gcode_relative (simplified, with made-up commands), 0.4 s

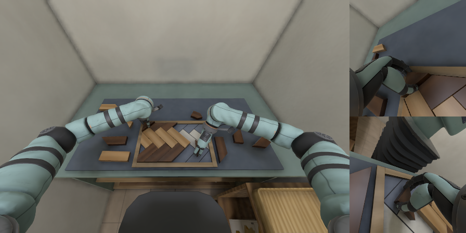R 361 -129 32, 0 0 -100, -76 65 0, 40, tips 12 13 105, 21 61 105, 4 70 106. L 510 160 38, -13 -15 -98, -69 -70 20, 32, tips 12 -16 104, 20 -61 105, 5 -61 105. Base. Head 0 45. Camera 125 0 572, 63 0 -77, 0 -100 0

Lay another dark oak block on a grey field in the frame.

T1 G91 G1 X0.3 Y-0.3 Z23.7 A0.0 B0.0 C0.0 S25.7
T1 M100 (thumb) -0.4 -3.2 0.1
T1 M100 (index) 0.1 1.0 0.0
T1 M100 (middle) 0.3 0.3 1.0
T2 G91 G1 X0.0 Y0.0 Z0.0 A0.0 B0.0 C0.0 S17.1
